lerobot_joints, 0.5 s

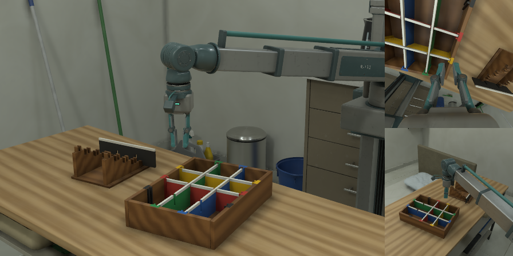R joints 16 99 181 181 0 -98 132, 830 -228 975, 0 0 -100, 53 -85 0, 18. Torso joints 591. Base. Camera 1861 796 1470, -69 -66 -30, -68 73 -2
{"j1.pos": 16.3, "j2.pos": 98.6, "j3.pos": 180.7, "j4.pos": 180.7, "j5.pos": 0.1, "j6.pos": -98.3, "j7.pos": 131.9, "grip.pos": 19, "t1.pos": 590.6, "forward.pos": 0.0, "left.pos": 0.0, "turn_left.pos": 0.0}

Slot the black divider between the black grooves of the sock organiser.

{"j1.pos": 25.8, "j2.pos": 98.4, "j3.pos": 194.4, "j4.pos": 194.4, "j5.pos": 0.0, "j6.pos": -98.2, "j7.pos": 84.3, "grip.pos": 19, "t1.pos": 590.6, "forward.pos": 0.0, "left.pos": 0.2, "turn_left.pos": 0.0}
